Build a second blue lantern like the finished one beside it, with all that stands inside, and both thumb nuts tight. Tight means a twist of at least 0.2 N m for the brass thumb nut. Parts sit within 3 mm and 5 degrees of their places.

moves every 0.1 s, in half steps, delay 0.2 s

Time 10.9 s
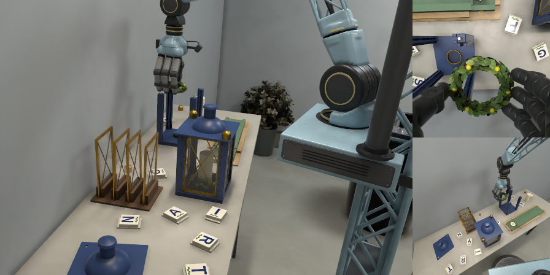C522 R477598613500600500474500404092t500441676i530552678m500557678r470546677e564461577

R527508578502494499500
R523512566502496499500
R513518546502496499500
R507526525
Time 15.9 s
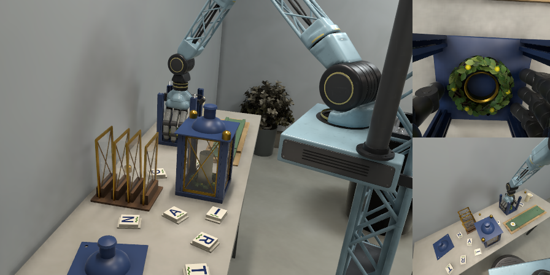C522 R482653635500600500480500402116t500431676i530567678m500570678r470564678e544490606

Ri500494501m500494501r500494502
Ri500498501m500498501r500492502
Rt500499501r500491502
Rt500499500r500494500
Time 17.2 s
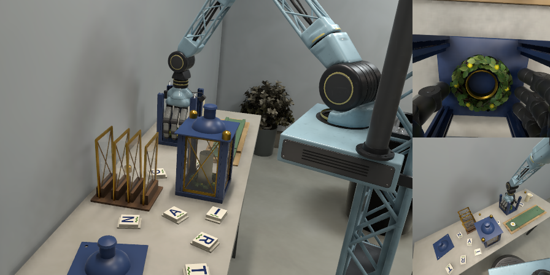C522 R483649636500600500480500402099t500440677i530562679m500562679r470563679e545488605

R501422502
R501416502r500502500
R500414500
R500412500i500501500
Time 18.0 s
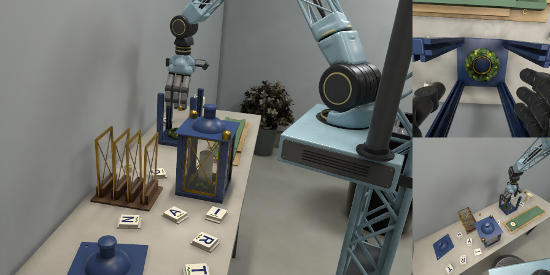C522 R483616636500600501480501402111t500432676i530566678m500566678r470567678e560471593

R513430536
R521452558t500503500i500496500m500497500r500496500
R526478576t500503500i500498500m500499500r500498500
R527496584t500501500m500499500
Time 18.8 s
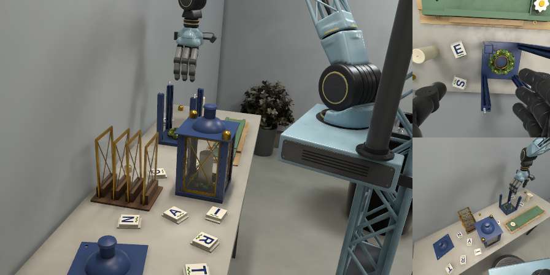C522 R490596656500600500480500402107t500434676i530564678m500564678r470564678e569468596

R527504584t500503500i500496500m500496500
R527504586t500503500i500495500m500495500r500495500
R527506584t500503500i500496500m500496500r500496500
R526514582t500506500i500495500m500495500r500495500
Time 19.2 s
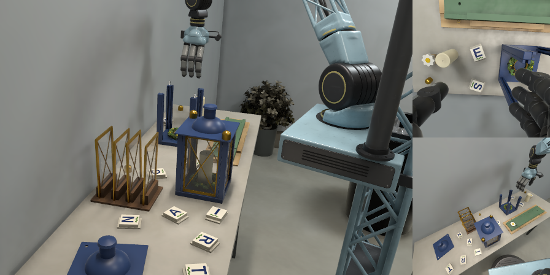C522 R496597674500600500480500402097t500437676i530558678m500558678r470557678e571474605

R525524578t500504500i500495500m500495500r500495500
R523542566t500507500i500495500m500495500r500495500
R517562549t500503500i500496500m500496500
R508574529t500504500i500496500m500496500r500497500
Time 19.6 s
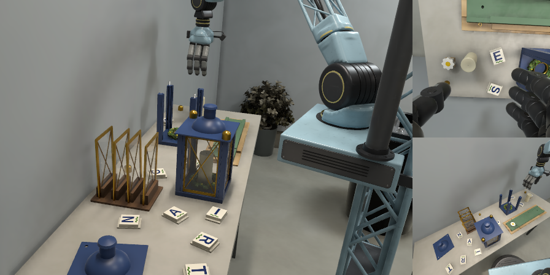C522 R501600692500600500480500402088t500442676i530553678m500553678r470552678e571481615

R503576512t500505500
R501566502r500498500e484522515
R501552498t500505500r500498500
R501538498t500502500i500498500m500498500
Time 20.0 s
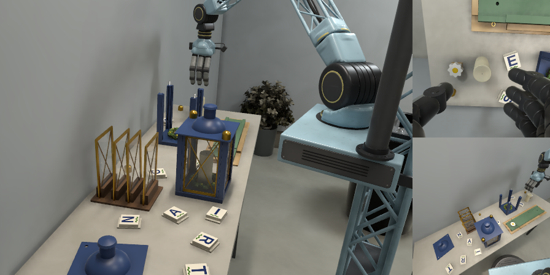C522 R504615699500600499480500402079t500446676i530548678m500548678r470549678e570490623

R499524498t500505500i500496500m500496500r500496500
R500512500t500501500i500499500m500499500r500499500
Rt500501500
R500500500r500501500
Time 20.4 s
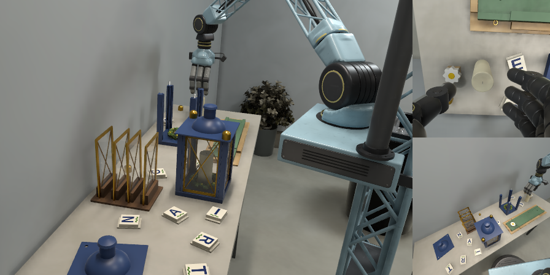C522 R504624699500600500480500402074t500450676i530546678m500547678r470547678e567493625

Ri500501500
hold
R499502498t500501500
R499506498
R500516500
R500526500t500504500i500498500m500498500r500498500
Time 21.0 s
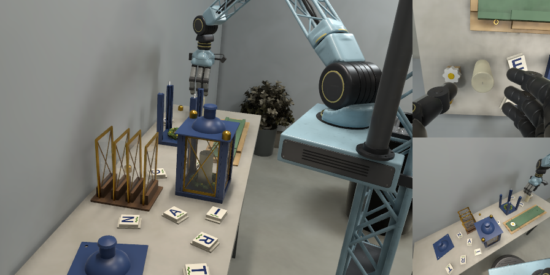C522 R504624699500600500480500402072t500451676i530546678m500546678r470546678e567493625

R500536500t500501500i500499500m500499500r500499500
R498544499t500504500i500496500m500496500r500496500
R498544499i500498500m500498500r500498500
R498540501t500501500i500499500m500499500r500499500
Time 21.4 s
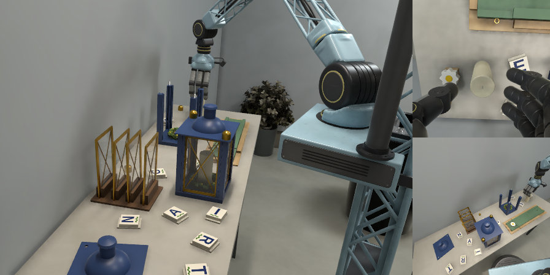C522 R504630699500600500480500402069t500453676i530545678m500545678r470545678e566496627

R501530502t500504500i500497500m500497500r500497500
R500518500t500502500i500499500m500499500r500499500
R500508500t500506499i500497500m500497500r500497500
Rt500502500
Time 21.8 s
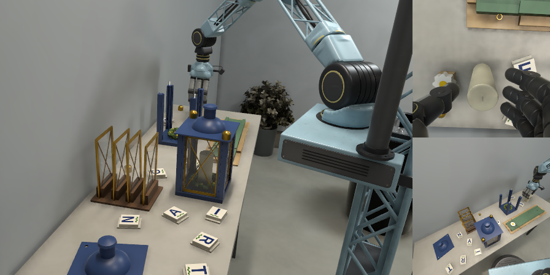C522 R503638699500600500480500402066t500455676i530544678m500543678r470543678e564500629

Rt500503500
R502500499t500507499i500496500m500496500r500496500
Rt500501500i500499500m500499500r500499500
Rt500499500i500499500m500499500r500499500
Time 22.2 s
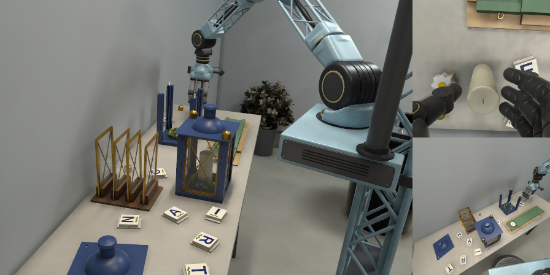C522 R503639699500600500480500402059t500458676i530541678m500541678r470541678e564501629

Rt500501500i500499500m500498500r500499500
Rt500504500i500495500m500495500r500495500
hold
Rt500505500i500495500m500495500r500495500
Rt500505500i500495500m500495500r500495500
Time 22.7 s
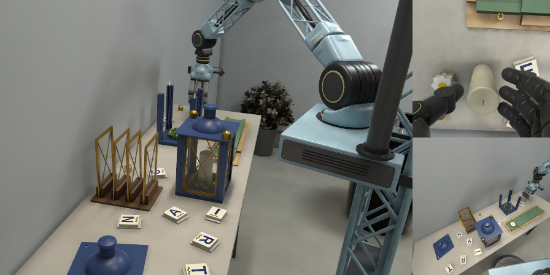C522 R503639699500600500480500402051t500462676i530537678m500537678r470537678e564501629

Ri500495500m500495500r500495500
Rt500505500i500495500m500499500r500495500
Rt500504500i500495500m500501500r500495500
Rt500499500i500495500r500495500
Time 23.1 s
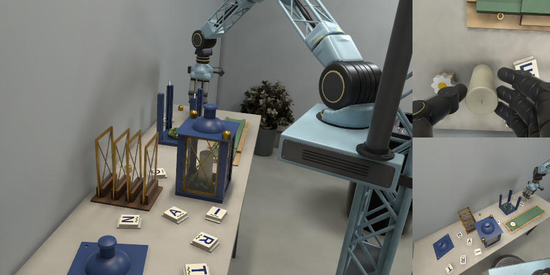C522 R503639699500600500480500402042t500467676i530532678m500532678r470531678e564501629

Ri500495500r500495500
Ri500495500r500495500
Ri500495500r500495500
Ri500495500r500495500
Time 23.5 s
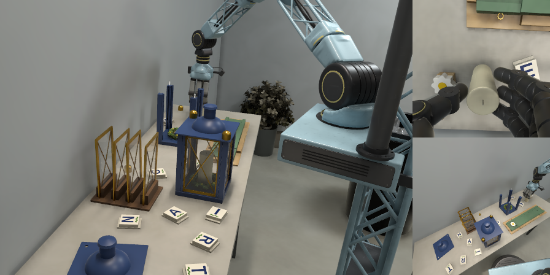C522 R503639699500600500480500402044t500467676i530526678m500534678r470526678e564501629

Ri500495500r500495500
Ri500495500r500495500
R500496500i500495500r500495500
R499490498i500495500r500495500
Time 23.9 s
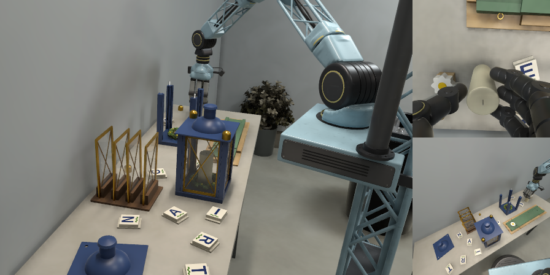C522 R503639699500600500480500402045t500467676i530520678m500534678r470520678e564501629

R499482498i500495500r500495500
R499472498i500495500r500495500
R497462497i500495500r500495500
R493452492i500495500r500495500
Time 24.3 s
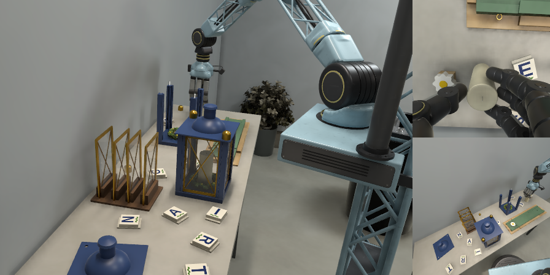C522 R503637699500600500480500402044t500467676i530515678m500534678r470515678e565499629

R490440488i500495500r500495500
R485426486t500502500i500499500m500498500r500499500
R482416482t500507499i500498499m500495499r500498499
R482414480t500503500i500498500m500496500r500498500
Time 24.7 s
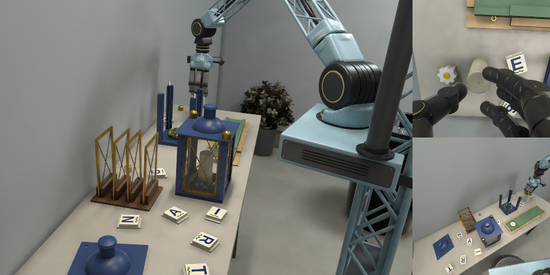C522 R502625697500600500480501402044t500467676i530509678m500534678r470509678e566494625

R482418474t500505500m500495500
R482422466t500504500m500495500
R480430452i500499500m500495500r500499500
R477444436t500504500m500495500
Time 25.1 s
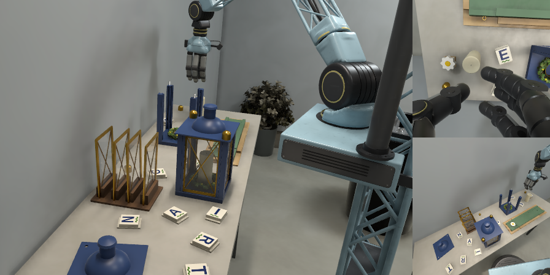C522 R498607692500600501480501402035t500471676i530508678m500529678r470507678e568485618

R476462424t500504500m500495500
R475480416t500504500m500495500
R477492413t500504500m500495500
R479498414t500504500m500495500
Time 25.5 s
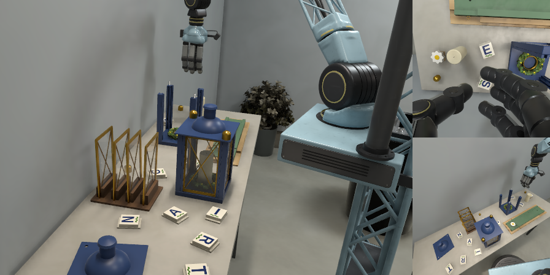C522 R493596678500600501480501402025t500475675i530507678m500523678r470507678e569476608

R481500414t500504500m500495500
R482500411t500504500m500495500
R480500412t500504500m500495500
R479500412t500504500m500495500
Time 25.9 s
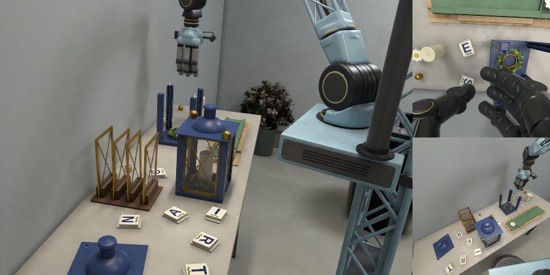C522 R489596659500600501480501402015t500480675i530507678m500518678r470507678e568470598

R481510420t500504500m500495500
R484528430t500504500m500495500
R489546449t500504500m500495500
R495560474t500504501m500495500
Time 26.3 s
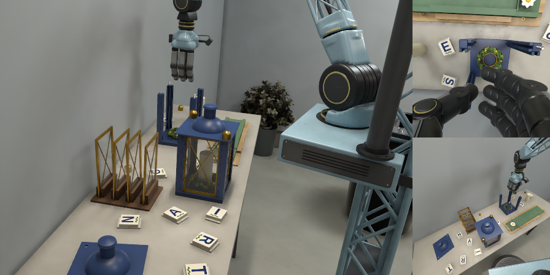C522 R485598641500600501480501402005t500484675i530507678m500512678r470507678e567465590

R500568492t500504501
R500572500t500504500
R500572500t500503499i500498500m500497499r500498500
R500570500t500507496i500496498m500494497r500496498
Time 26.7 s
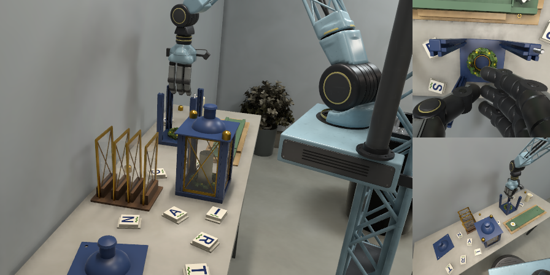C522 R484611636501600500480500402000t500487676i530507678m500508679r470507678e563468591

R500562500t500511494i500494497m500492496r500494497e472526517
R502554499t500511495m500492497
R501540498m500492497r500497499
R502526499
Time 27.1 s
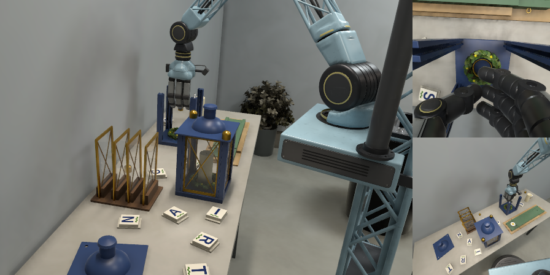C522 R484625636500600500480500402000t500490675i530503676m500509678r470503676e557474596

R500514500i500499500
R500506500
hold
hold
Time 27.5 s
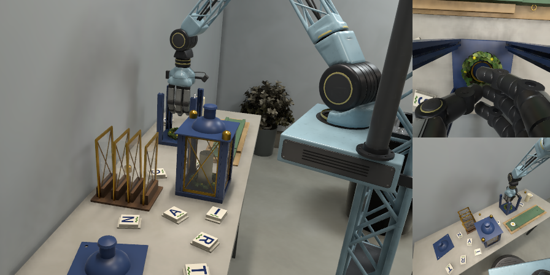C522 R484631636500600500480500402000t500491675i530501675m500509679r470501676e554477598

hold
R500494500t500514493i500497499m500488495r500497499
R500484500t500517491i500495498m500486494r500495498
R500470500t500512494i500500499m500490496r500499499
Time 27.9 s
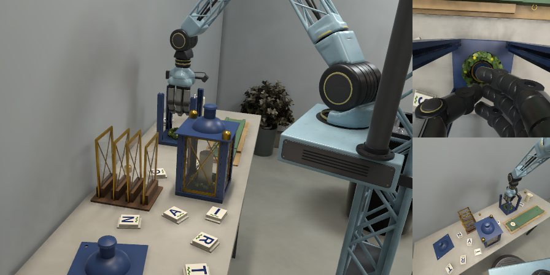C522 R484631636500600500480500402000t500491675i530501675m500509679r470501676e554477598

R500458500t500503499i500506502m500495498r500506502
R502442499t500493501i500515504m500502499r500515504
R502428499t500496501i500510503m500499499r500510503
R502416499t500494501i500509502m500502499r500510502
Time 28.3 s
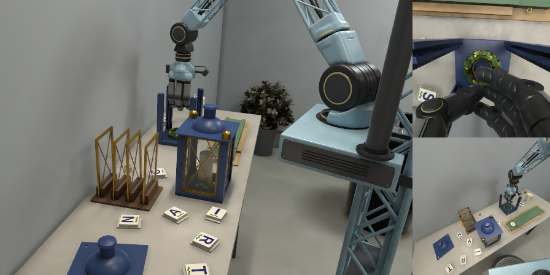C522 R484623636500600500480500402000t500492675i530501675m500511679r470501675e556474596

R501412502t500497501i500503501m500501500r500503501
R505416517t500495501i500505501m500504500r500505501
R511426536t500498500i500502500m500502500r500502500
R519454559t500495500i500505500m500504500r500505500
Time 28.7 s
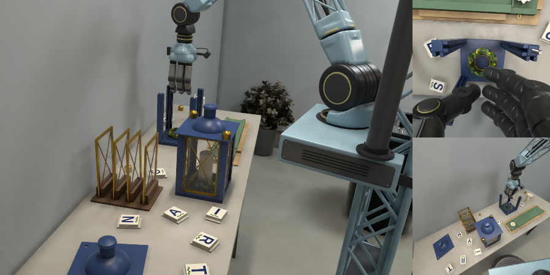C522 R484605636500600501480501402002t500487676i530511678m500512678r470512678e564467590

R524478576t500499500i500501500m500501500r500501500
R527496586t500496500i500504500m500504500r500504500
R528502588t500498500i500501500m500501500r500501500
R527506586t500495500i500505500m500505500r500504500
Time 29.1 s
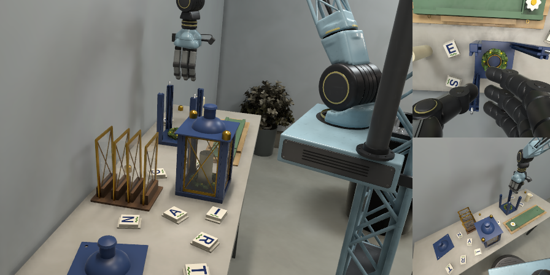C522 R488597649500600500480500402008t500483676i530515678m500515678r470515678e569466591

R528504588t500499500i500501500m500501500r500501500
R528504588t500496500i500504500m500504500r500504500
R527504586t500499500i500501500m500501500r500501500
R527506586t500495500i500505500m500504500r500505500
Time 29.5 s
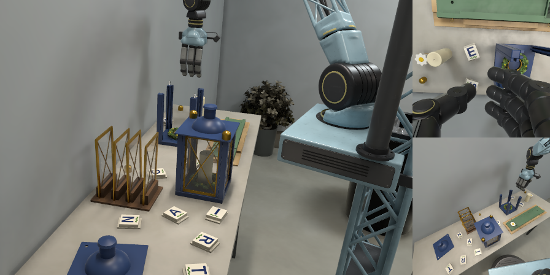C522 R494597668500600500480500402015t500480676i530518678m500518678r470518678e570471601

R525506584t500499500i500501500m500501500r500501500
R526518582t500496500i500504500m500504500r500504500
R524534574t500493500i500506500m500506500r500506500
R519556559t500490500i500510500m500510500r500510500
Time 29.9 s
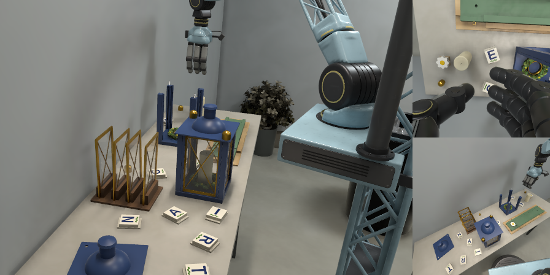C522 R499599687500600500480500402020t500477676i530521678m500521678r470521678e571478610

R512572542t500488500i500512500m500511500r500512500
R507584523t500488500i500512500m500512500r500512500
R503588510t500488500i500512500m500512500r500512500
R500586500t500488500i500511500m500511500r500511500
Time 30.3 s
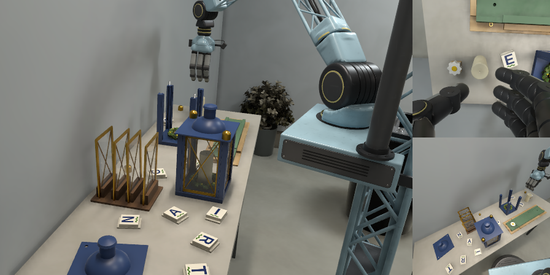C522 R503612699500600499480499402040t500467676i530531678m500531678r470531678e570487620

R499580498t500499500i500499500m500499500r500499500
R501570498t500499500i500499500m500500499r500500499
R501560498i500499500m500499500r500499500e485526513
R499552498t500499500m500502500
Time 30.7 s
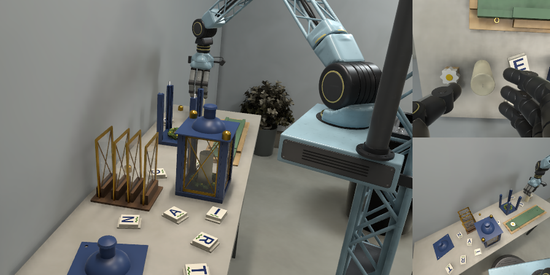C522 R503630699501600500480500402058t500458676i530540678m500539678r470540679e567495626

R499546498i500501500m500501500r500501500
R501532502
R502520499
hold
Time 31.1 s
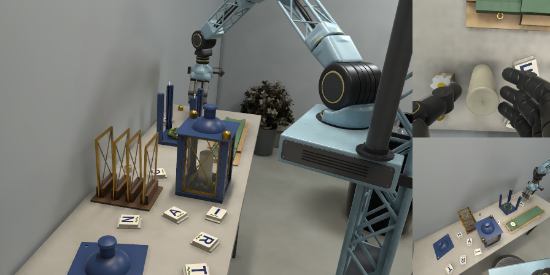C522 R503641699500600500480500402058t500458676i530539678m500539678r470539678e564501629

hold
hold
R500500500
Rt500502500i500498500m500499500r500498500
Rt500505500i500495500m500495500r500495500
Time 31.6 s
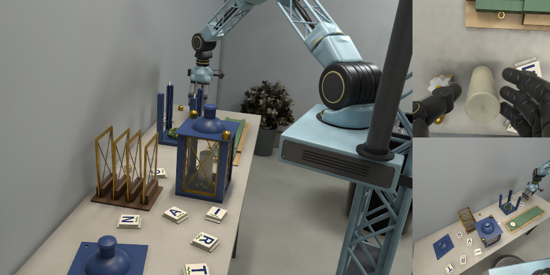C522 R503642699500600500480500402058t500458676i530539678m500539678r470539678e564502630

Ri500495500
Rt500505500i500495500m500495500r500495500
Rt500506500i500495500m500495500r500495500
Rt500506500i500494500m500495500r500495500
Rt500506500i500495500m500495500r500495500
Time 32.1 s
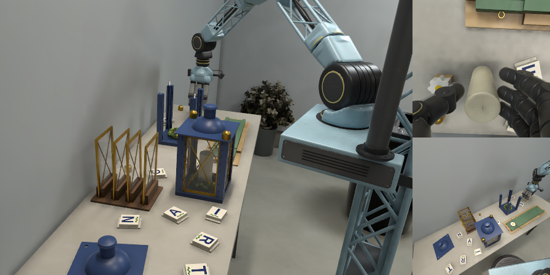C522 R503642699500600500480500402049t500463676i530534678m500534678r470534678e564502630

Rt500506500i500495500m500501500r500495500
Rt500501500i500495500r500495500
Ri500495500r500495500
Ri500495500r500495500
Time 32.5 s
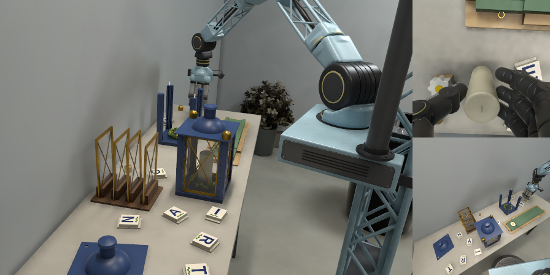C522 R503642699500600500480500402042t500468676i530528678m500533678r470529678e564502630

Ri500495500r500495500
Ri500495500r500495500
Ri500495500r500495500
Ri500495500r500495500
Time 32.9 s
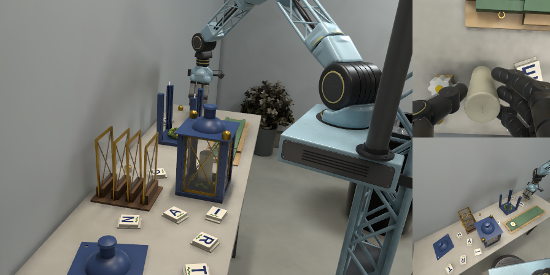C522 R503642699500600500480500402043t500467676i530522678m500534678r470523678e564502630

R500498500i500495500r500495500
R500494500i500494500r500495500
R500490500i500494500r500495500
R500486500i500494500r500495500
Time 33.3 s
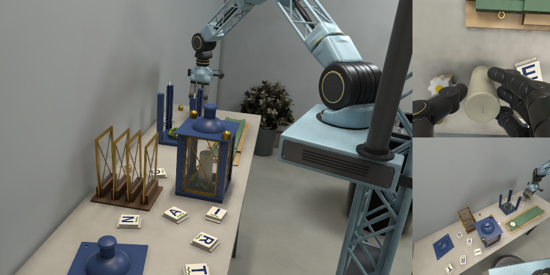C522 R503642699500600500480500402043t500467676i530517678m500534678r470517678e564502630

R500484500i500494500r500495500
R500482500i500494500r500495500
R500482500r500495500
R500484500t500506499i500497499m500497500r500498499
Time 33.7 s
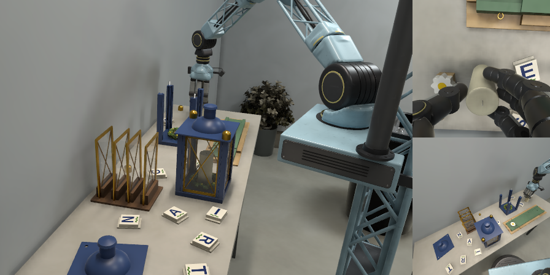C522 R503639699500600500480500402043t500467676i530510678m500534678r470512678e564501629

R500488500t500517495i500493496m500492498r500494497
Rt500525491i500489494m500487497r500490495
R500496500t500519493i500492496m500488497r500492496
Rt500517494i500495498m500484496r500492497
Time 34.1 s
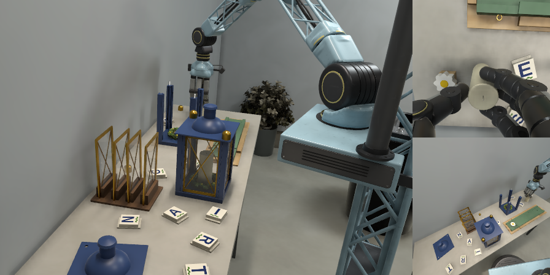C522 R503636699500600500480500402039t500472676i530505677m500534678r470508677e565499628

Ri500499500m500480495r500495498
hold
R500494500i500499500
R500490500
R500482500
